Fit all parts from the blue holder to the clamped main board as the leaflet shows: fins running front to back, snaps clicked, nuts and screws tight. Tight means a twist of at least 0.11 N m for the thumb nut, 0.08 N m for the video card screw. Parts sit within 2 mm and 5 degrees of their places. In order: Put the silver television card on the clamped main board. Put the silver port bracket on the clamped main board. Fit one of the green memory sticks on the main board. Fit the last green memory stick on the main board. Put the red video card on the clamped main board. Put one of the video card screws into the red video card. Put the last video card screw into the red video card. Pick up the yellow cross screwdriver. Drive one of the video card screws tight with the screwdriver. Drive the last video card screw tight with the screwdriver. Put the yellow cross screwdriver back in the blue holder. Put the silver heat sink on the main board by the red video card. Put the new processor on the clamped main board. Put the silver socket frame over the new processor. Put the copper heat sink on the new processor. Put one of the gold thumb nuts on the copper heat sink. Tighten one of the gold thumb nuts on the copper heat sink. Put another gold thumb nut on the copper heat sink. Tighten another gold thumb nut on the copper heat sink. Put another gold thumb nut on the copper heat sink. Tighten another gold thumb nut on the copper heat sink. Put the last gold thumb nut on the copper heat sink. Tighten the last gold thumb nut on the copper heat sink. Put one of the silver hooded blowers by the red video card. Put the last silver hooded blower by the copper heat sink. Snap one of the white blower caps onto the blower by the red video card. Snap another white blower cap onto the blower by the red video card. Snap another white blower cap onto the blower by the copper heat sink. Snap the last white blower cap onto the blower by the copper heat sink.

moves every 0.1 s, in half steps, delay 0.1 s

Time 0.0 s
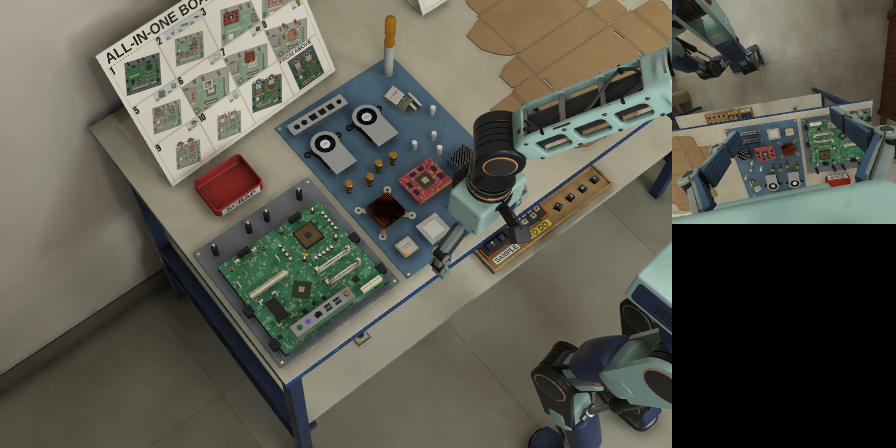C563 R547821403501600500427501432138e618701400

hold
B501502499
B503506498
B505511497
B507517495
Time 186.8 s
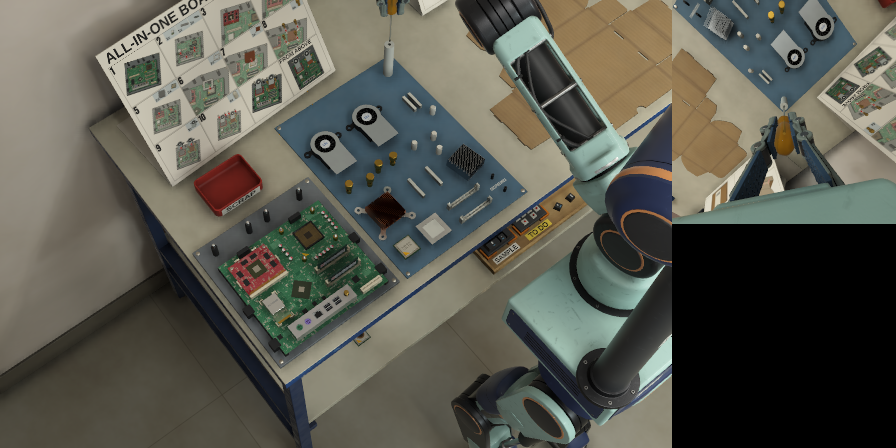C563 R520832533500600498401500487018e549746453

hold
hold
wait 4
R500502503497500500500
R500504503
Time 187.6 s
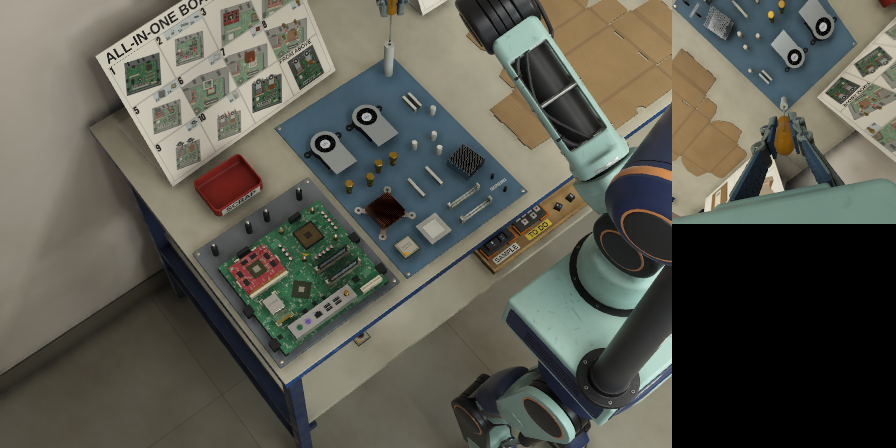C563 R520833533501600498401500487018e549746453

R500508500
R500510500
R500510500
R500510500
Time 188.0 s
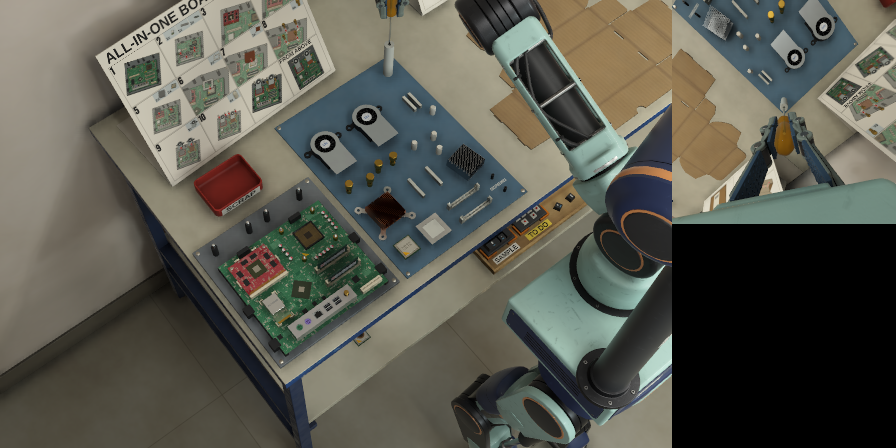C563 R520834533501600497401500487018e549748455

R500510500
R500510500
hold
R500502500
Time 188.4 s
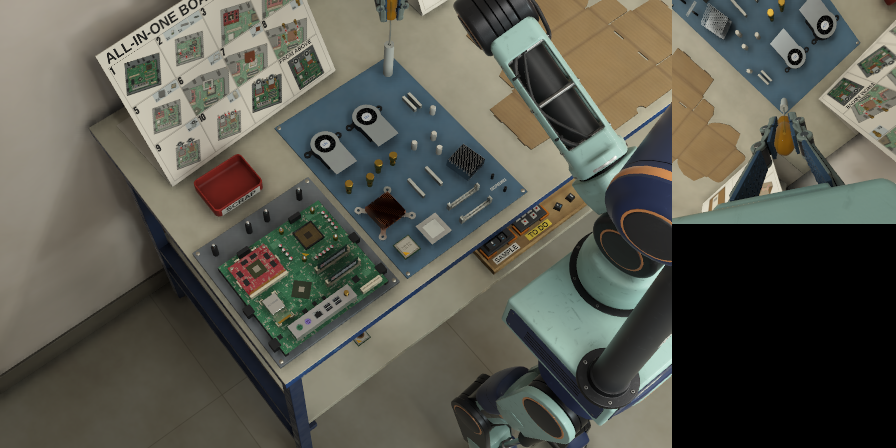C563 R520837533501600497401500487018e549749455

hold
hold
R500516500
R501538502
R501564502e490526503
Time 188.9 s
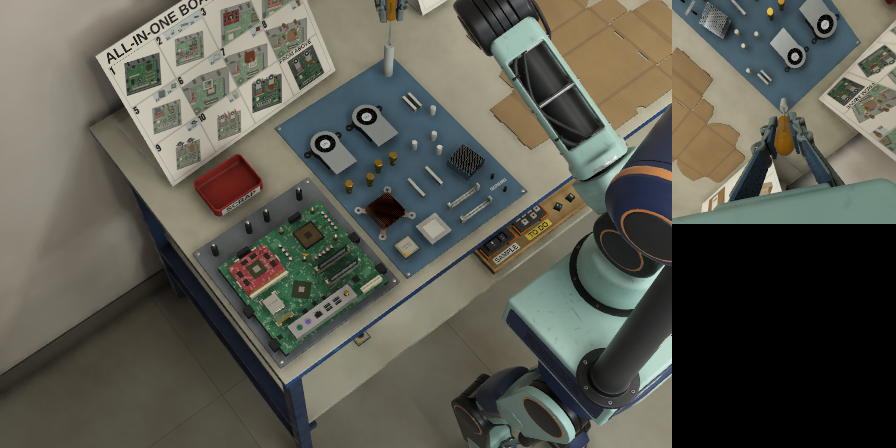C563 R520838533501600497401500487018e549749455

R503576500501502502500e485530504
R502570499e490526503
R500550500
R500528500
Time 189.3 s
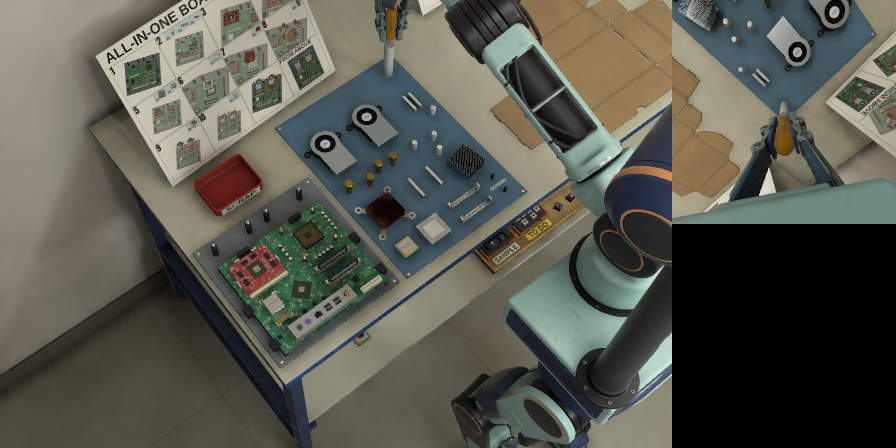C563 R520853533500600497401500488018e547755456

R500514500
R500504500
hold
hold
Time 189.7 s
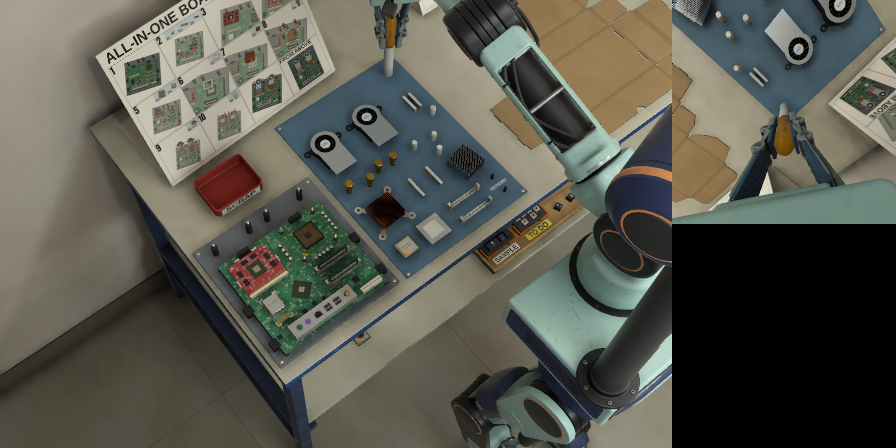C563 R520857533500600498401500488018e546757457

R500500500500500500518
hold
hold
hold
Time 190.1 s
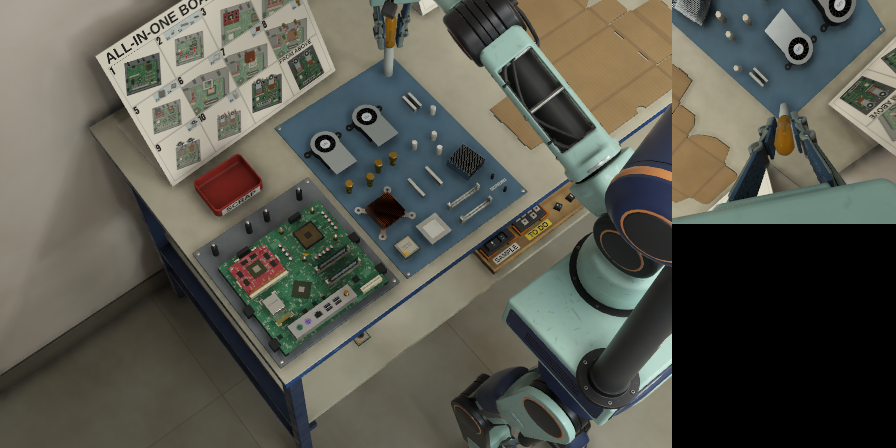C563 R520857533500600498401500488030e547757457

hold
hold
R500490500
R500472500
R500444500
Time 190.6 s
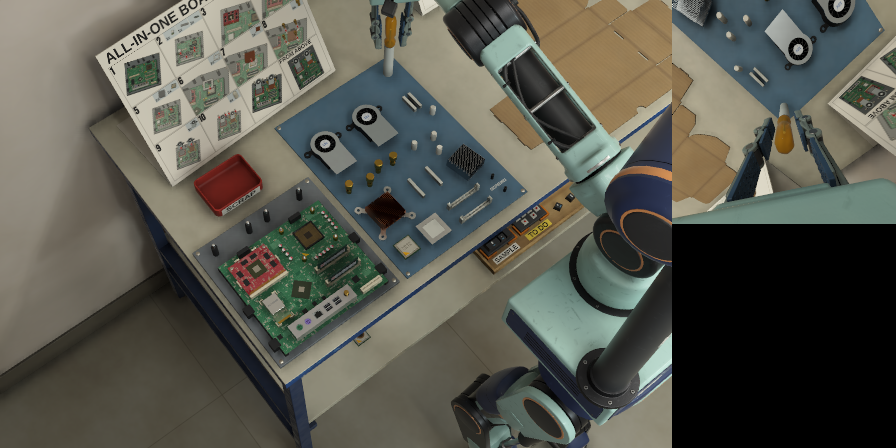C563 R520855533500600498401500488036e547757457

R500416500
R500412497
R502432493500498500500
R513468480500492500525
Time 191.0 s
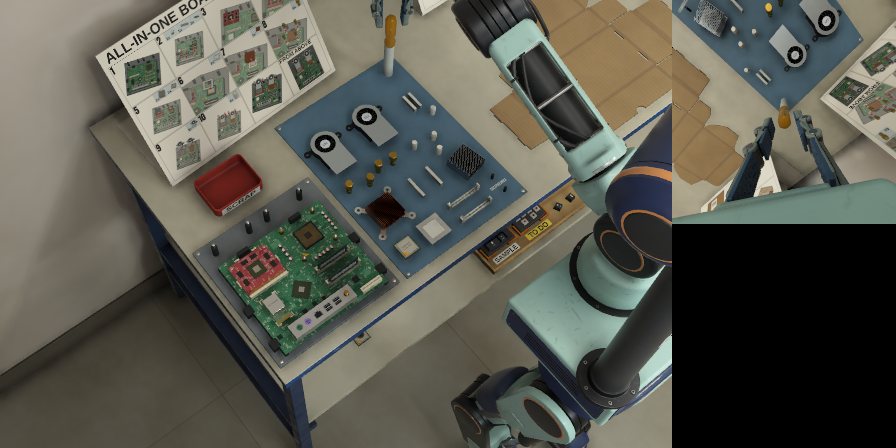C563 R520839533500600498401499488036e548749454

R528504458499484498500
R541526438500476500500
R547538423502472499500
R555542414502470499500
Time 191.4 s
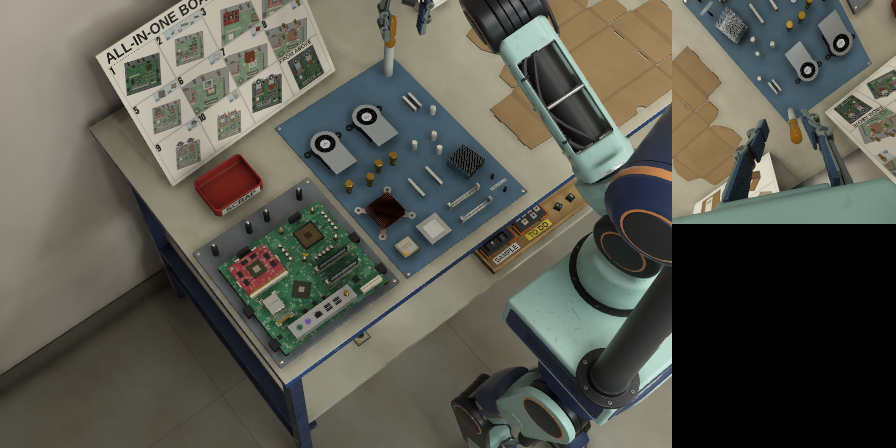C563 R527840523500600498403499474061e550738448

R555542414499468498500e514448459
R555542417499470498500
R555544414499470498500
R554544413499468498500
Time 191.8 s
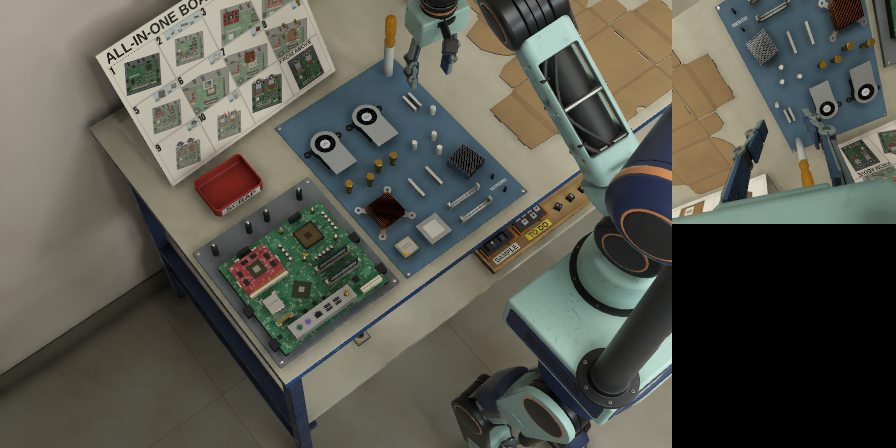C563 R539850504500600499412499452061e553726439

R555544414499468498500
R552544417500470500500
R553544418500472500500
R543542434499478498500
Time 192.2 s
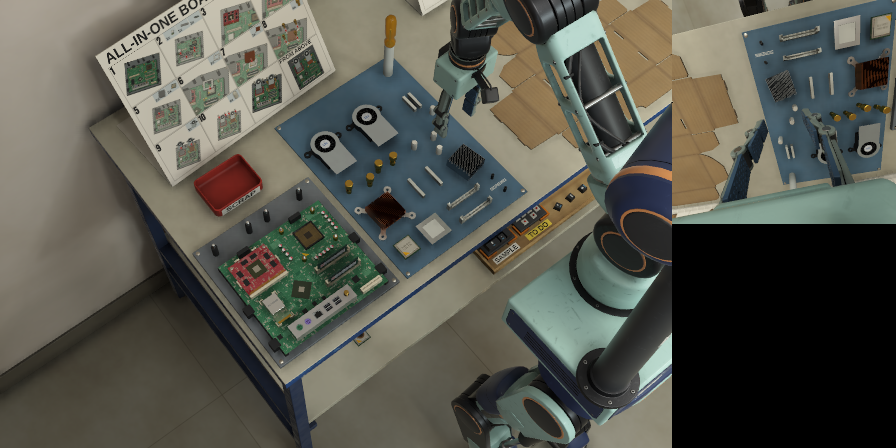C563 R550860485499600500427499432061e560719435

R527544459499484498500
R513538480499492498500
R505526491
R502512499
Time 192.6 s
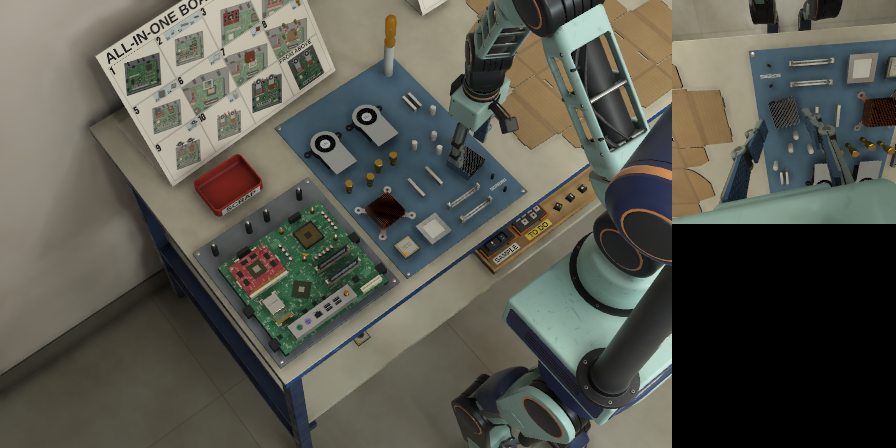C563 R555868476500600499434500425061e562720438

R500506500
R500504500
hold
hold
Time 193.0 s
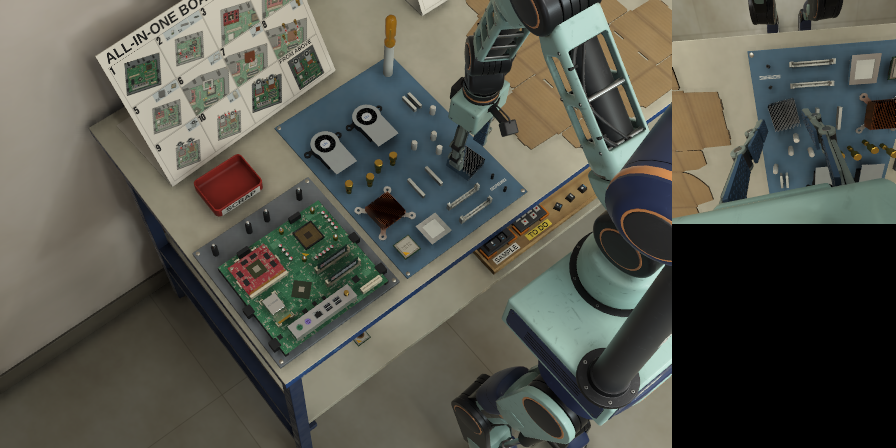C563 R555870476500600499434500425061e562721440

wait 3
R500510500
R500522500
R499532498
R499534498
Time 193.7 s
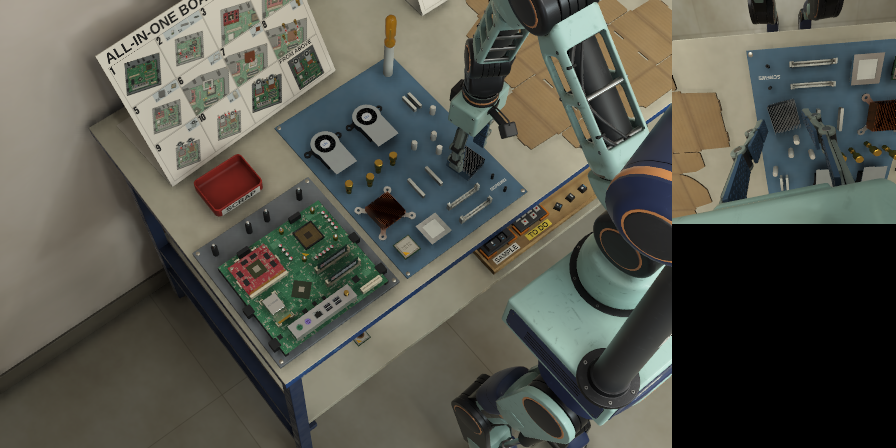C563 R555872476500600499434500425061e561723442

R500524500
R500512500
R500506500
R500502500
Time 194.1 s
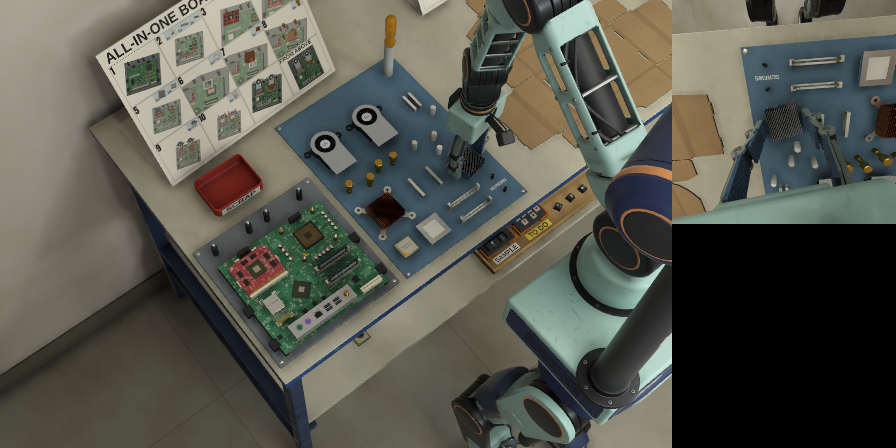C563 R555877476500600499434500425061e561726445

hold
R500498500500500500479
R500500500
hold
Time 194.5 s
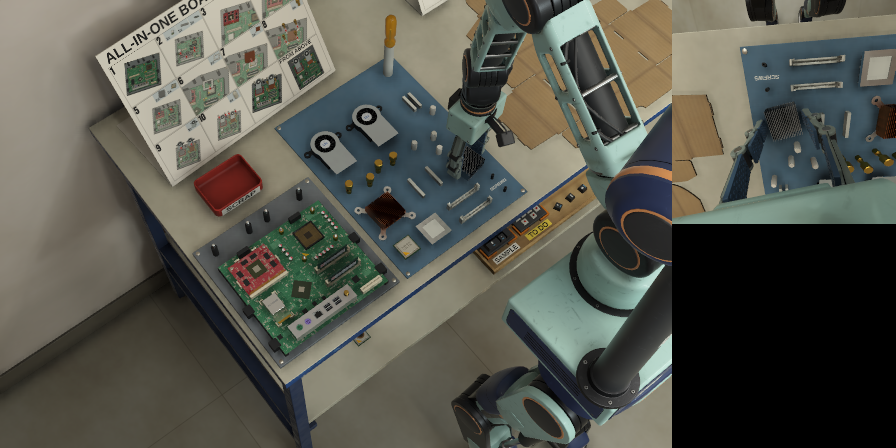C563 R555878476500600499434500425061e561726445

hold
hold
hold
hold
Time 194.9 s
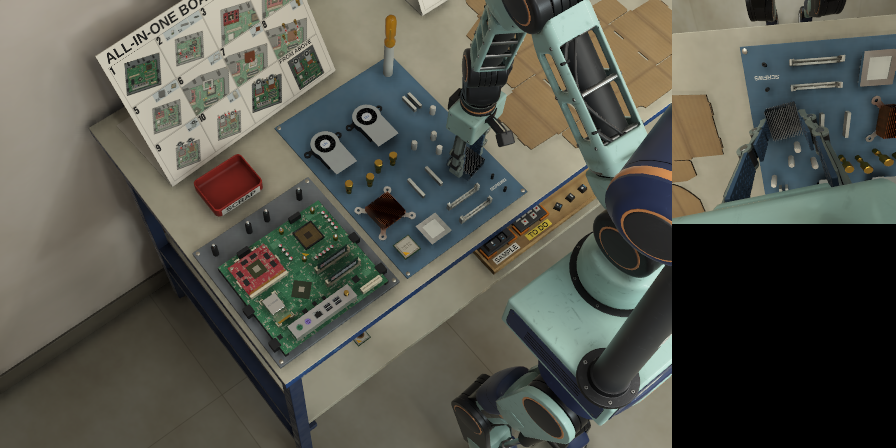C563 R555878476500600499434500425049e561726445

hold
R500482500
R500462500
R496440498e502462453
R485432491e500458442
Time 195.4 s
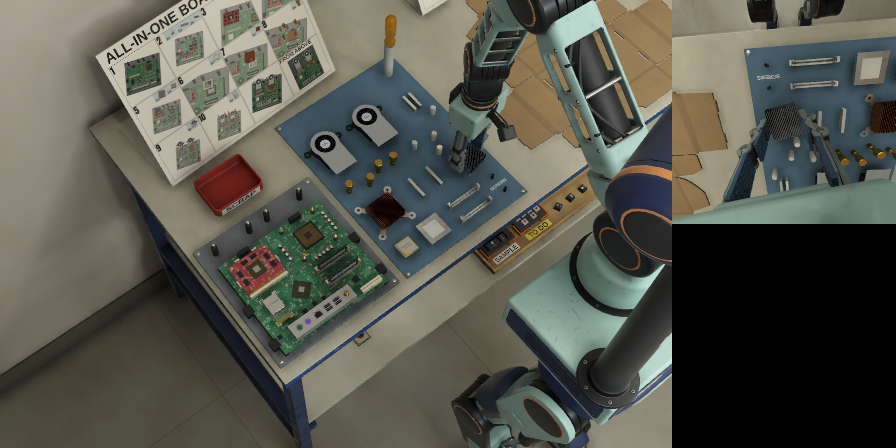C563 R555872476500600499434500425049e561723443

R460442478500502500500e488466439
R438462465500504500500
R419482454499504498500
R411494450500504500500
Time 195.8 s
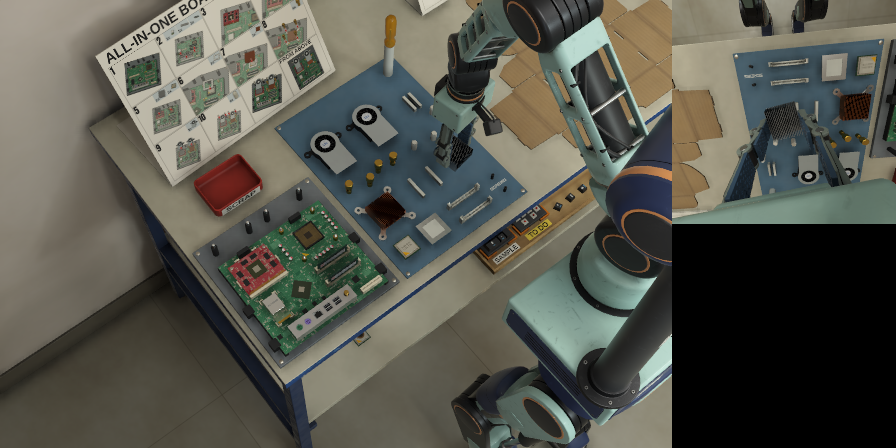C563 R545861471500600500432500426049e559716430

R408500447500506500500
R410500448
R408500447498504501500
R410500448500506503500
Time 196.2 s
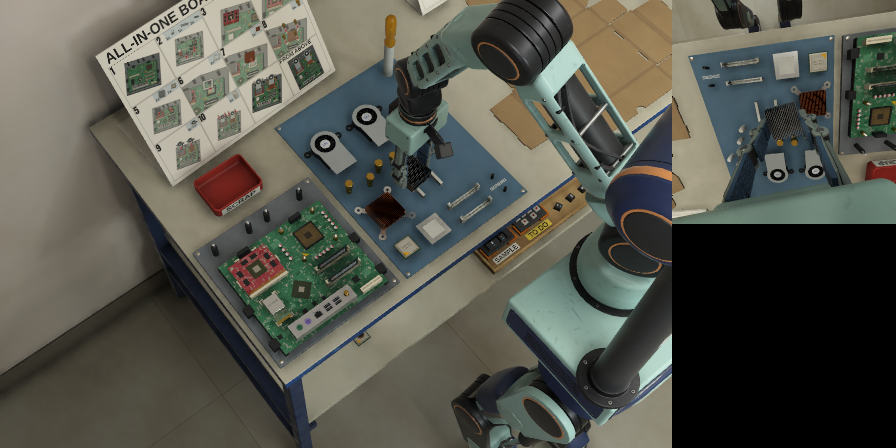C563 R525861459501600500430501429049e549717419

R410500448500506503500
R410500448501504502500
R407500445500504500500e459522451
R408500447498504501500e462526454
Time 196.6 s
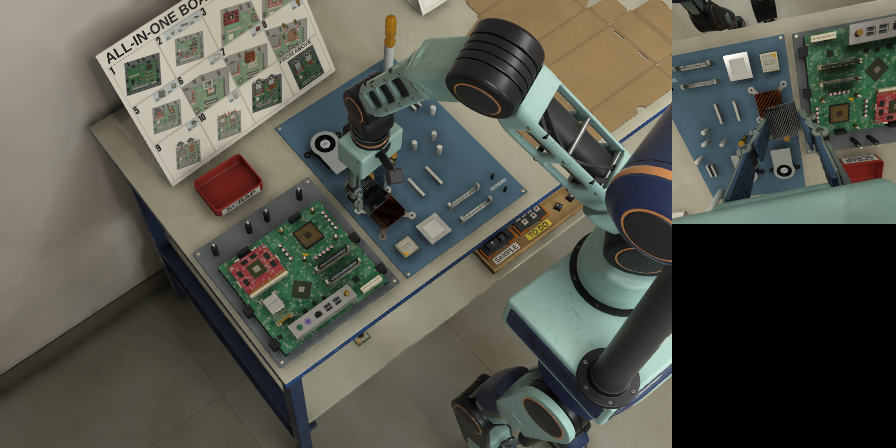C563 R505861448501600500427501432049e541721409

R410500448500506503500
R410500446
R411500447500504500500
R408500447500506500500
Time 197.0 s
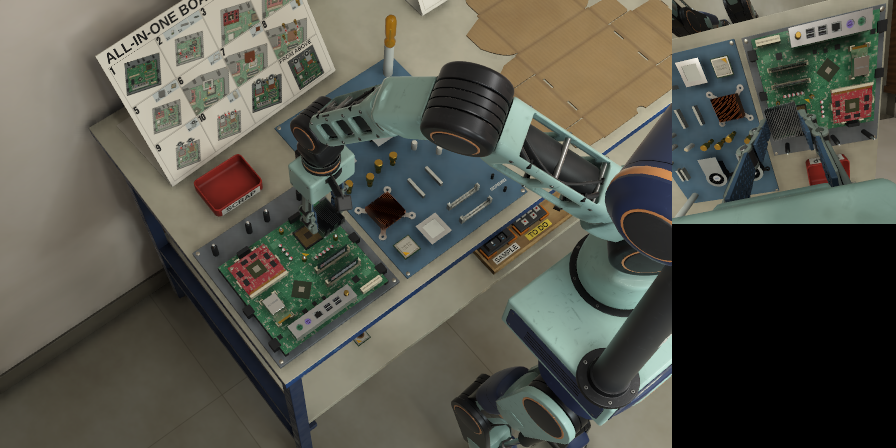C563 R486861436501600500424501435049e533727399

R408500447498506501500
R413502449500504503500
R418508452500504503500
R429516457
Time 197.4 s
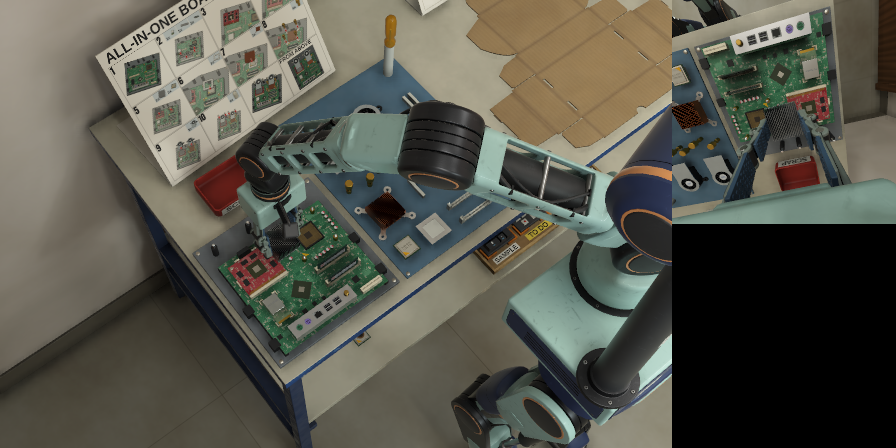C563 R466861425501600500422501438049e526736392

R454526473500502503500
R475534487
R490528497
R497518500500500500500
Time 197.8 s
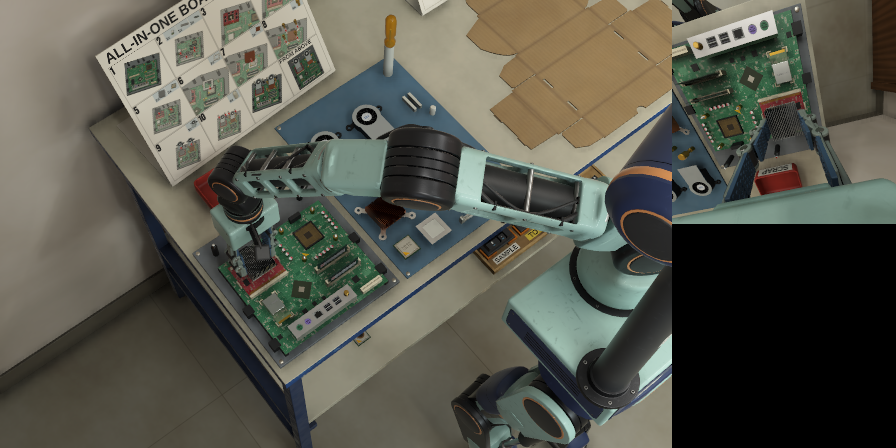C563 R457867420501600500421501439049e520745390

R500508500
R500504500
R500502500
hold
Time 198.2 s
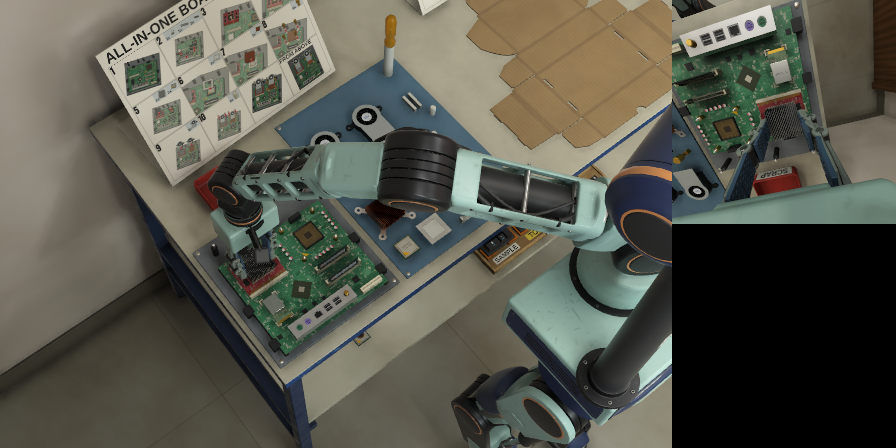C563 R457869420501600500421501439049e519747390

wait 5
R502502499
R502504499499502498500
R502506499
R500508500
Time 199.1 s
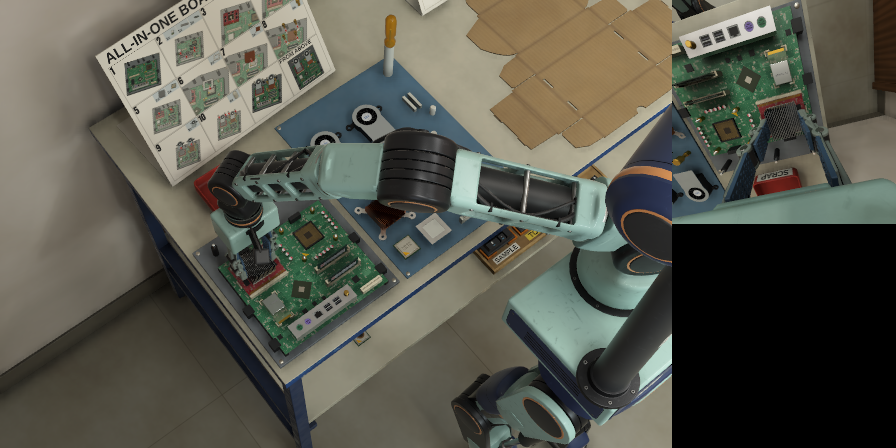C563 R457870420501600500420501440049e519747390

R500510500
R500512500
R501512502
R501512502
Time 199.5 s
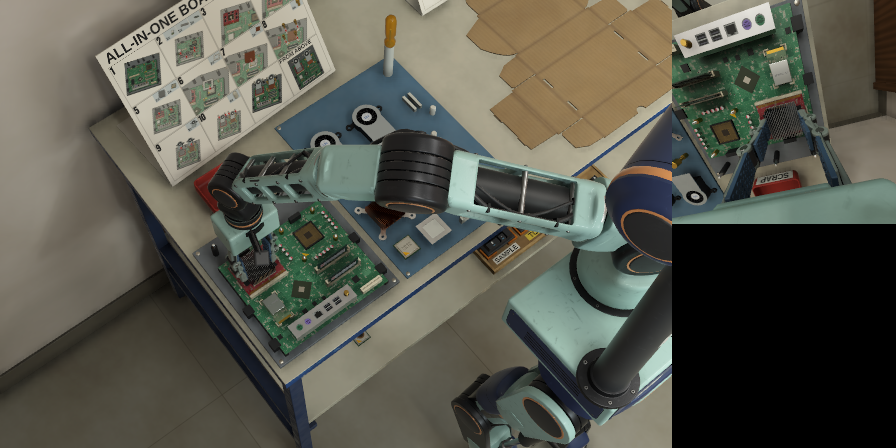C563 R457872420501600500420501440049e519748390

R501516502
R501522502
hold
R500522500
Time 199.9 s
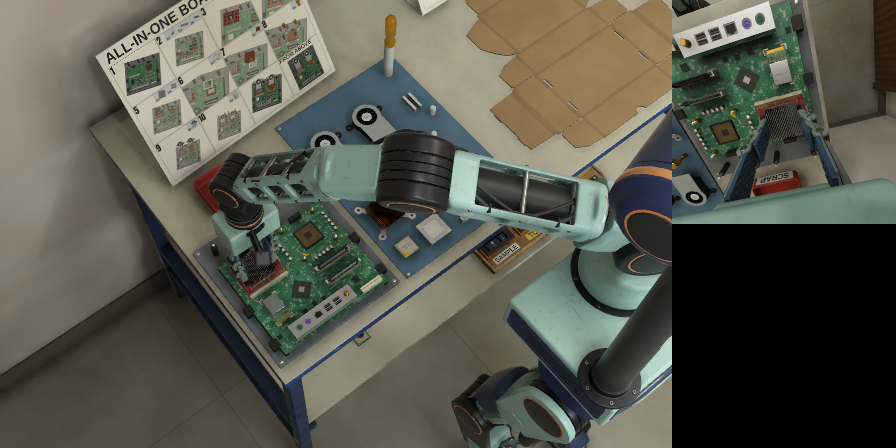C563 R457872420501600499420501440049e518749391

hold
hold
R501512502e497506492
R501504502500500500510e498502494
R500502500500500500509
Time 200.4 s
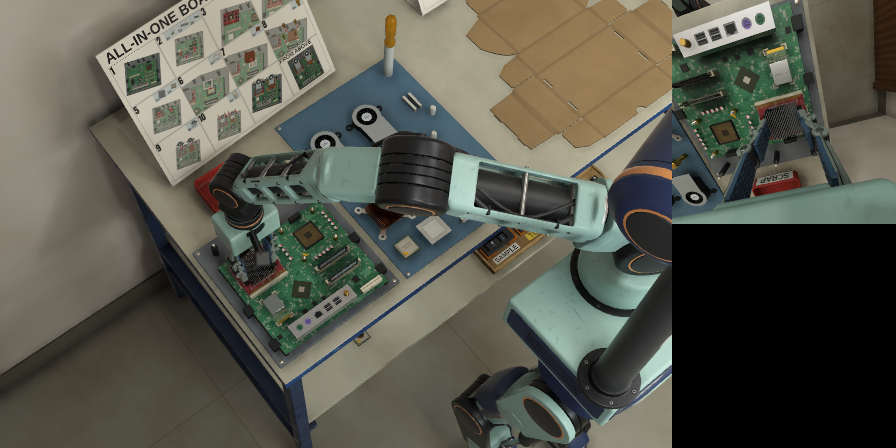C563 R457872420501600500420501440049e518749390

hold
R501500502
R501498502
R500482500
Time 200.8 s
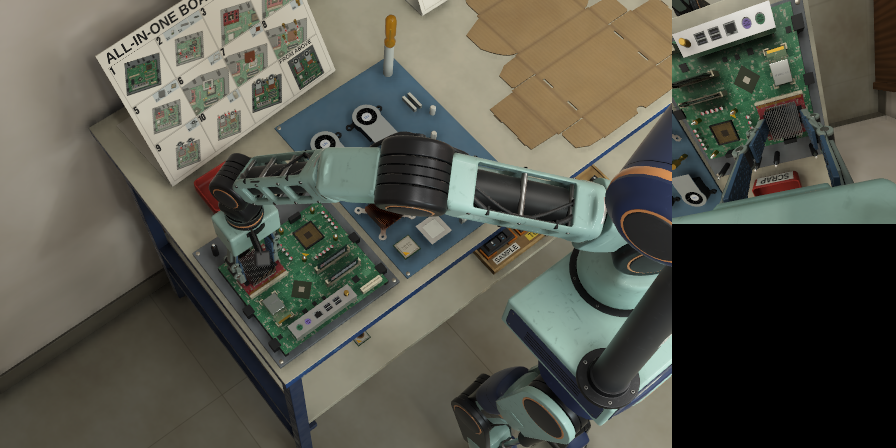C563 R457872420501600499420501440058e518749390

R506466501
R531464504
R559472510500500500485
R583484517
